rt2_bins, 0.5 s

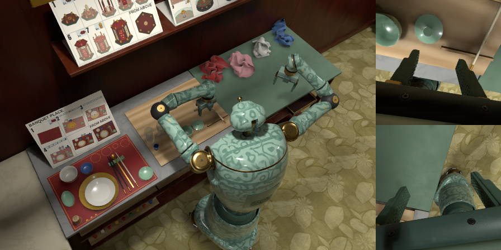R 413 -416 233, 2 0 -100, -76 -66 -1, 99. L 450 62 158, 0 1 -100, 23 -97 -1, 60. Base. Camera -455 572 1627, 49 -22 -84, -36 -93 3

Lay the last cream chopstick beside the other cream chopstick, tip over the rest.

0 128 128 128 128 128 128 27 150 49 116 127 129 126 117 128 128 128
